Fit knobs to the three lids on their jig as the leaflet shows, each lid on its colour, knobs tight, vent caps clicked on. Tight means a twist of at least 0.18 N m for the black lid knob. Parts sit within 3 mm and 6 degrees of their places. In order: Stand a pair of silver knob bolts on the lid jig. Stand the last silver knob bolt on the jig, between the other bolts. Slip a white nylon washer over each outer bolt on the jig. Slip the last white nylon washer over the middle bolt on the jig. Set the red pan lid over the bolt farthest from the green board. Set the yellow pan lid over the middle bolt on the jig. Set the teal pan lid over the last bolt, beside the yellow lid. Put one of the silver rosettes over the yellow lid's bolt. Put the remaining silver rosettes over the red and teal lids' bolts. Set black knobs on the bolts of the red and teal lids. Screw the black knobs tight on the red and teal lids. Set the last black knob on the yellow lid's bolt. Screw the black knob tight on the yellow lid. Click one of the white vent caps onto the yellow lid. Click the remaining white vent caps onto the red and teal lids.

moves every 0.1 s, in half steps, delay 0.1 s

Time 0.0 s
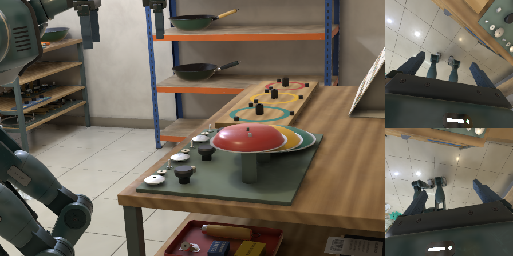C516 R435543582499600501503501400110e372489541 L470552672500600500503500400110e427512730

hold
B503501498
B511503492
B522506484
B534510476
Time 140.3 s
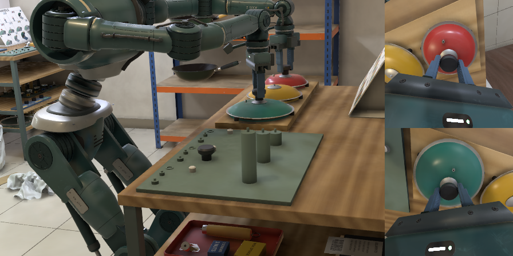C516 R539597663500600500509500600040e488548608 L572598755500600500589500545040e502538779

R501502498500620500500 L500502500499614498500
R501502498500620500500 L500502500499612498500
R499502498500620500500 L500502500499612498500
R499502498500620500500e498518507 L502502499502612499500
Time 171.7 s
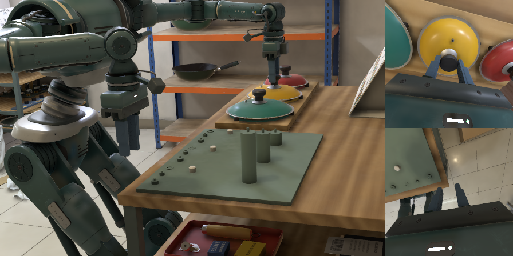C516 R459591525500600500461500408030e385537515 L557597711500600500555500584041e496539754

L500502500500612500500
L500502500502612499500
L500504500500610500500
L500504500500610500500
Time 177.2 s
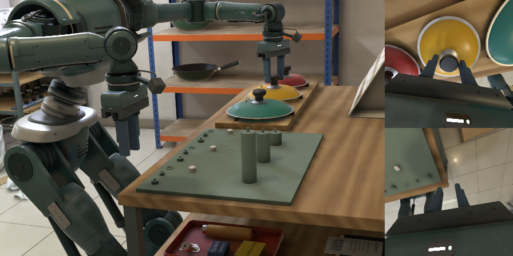C516 R459591525500600500461500408030e385538515 L557598711500600500424500435051e496540755

L500502500500514500483
L500502500500532500500
L500502500500564500500
L500500500502594499500e502494499
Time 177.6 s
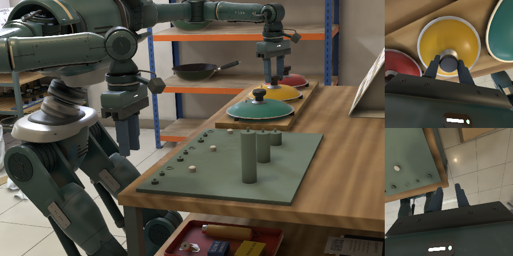C516 R459591525500600500461500408030e385538515 L557598711500600500414500448041e496540755

L500500500502610499500
L500500500500614500492
L500500500500612500500
L500500500499612498500
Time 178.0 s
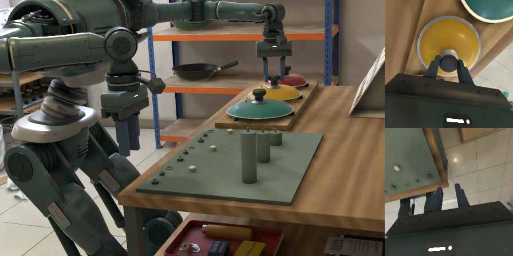C516 R459591525500600500461500408030e385538515 L557598711500600500403500526040e496540754

L500500500499612498500
L500502500499612498500
L500502500501612498500e502494499
L500502500501614498500
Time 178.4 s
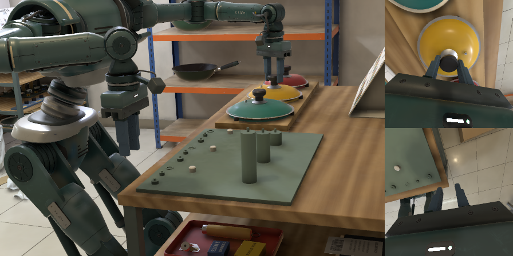C516 R459591525500600500461500408030e385537515 L557598711500600500453500588040e496540754

L500502500500612500500
L500502500500612500500
L500502500500612500500
L500502500499612498500
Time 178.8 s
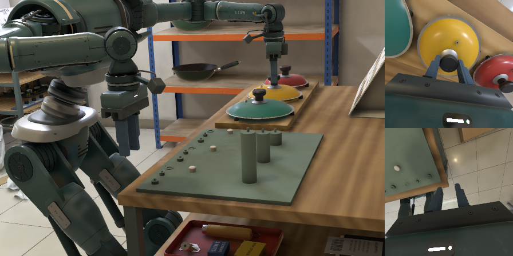C516 R459591525500600500461500408030e385537515 L557598711500600500534500594040e496540754

L500502500499612498500
L500502500500612500500e502494499
L500502500500612500500
L500502500500612500500
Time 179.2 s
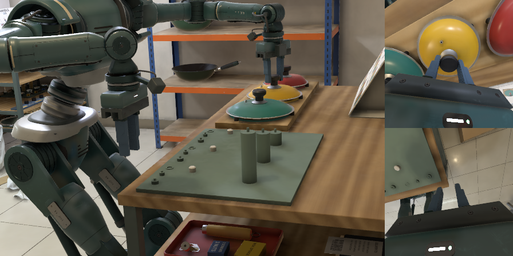C516 R459591525500600500461500408030e385537515 L557598711500600500592500538040e496539754

L500502500499612498500
L500502500499614498500
L500502500500612500500
L500502500500612500500
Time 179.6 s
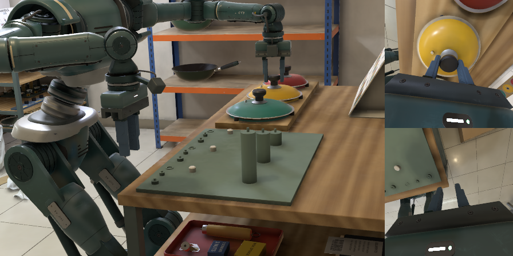C516 R459591525500600500461500408030e385537515 L557598711500600500591500458040e496540755

L500502500500614500500
L500502500500612500500e502494499
L500502500500612500500
L500502500499612498500
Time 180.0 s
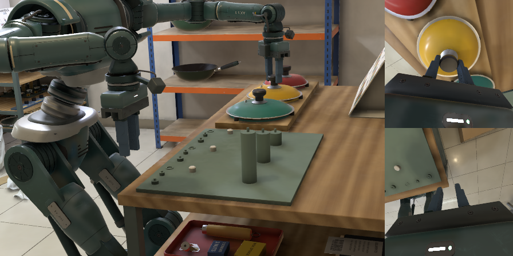C516 R459591525500600500461500408030e385537515 L557598711500600500530500405040e496539754

L500502500499612498500
L500502500502606499500
L500502500502566499500
L500502500500524500500
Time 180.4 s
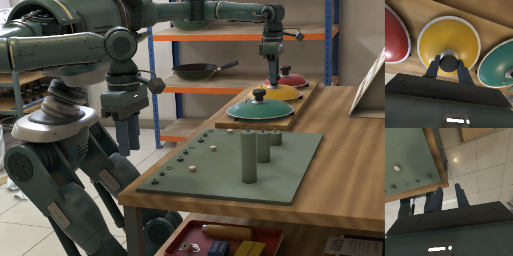C516 R459591525500600500461500408030e385537515 L557598711500600500455500411040e496540754

hold
hold
L500502500500486500510
L500502500500466500500
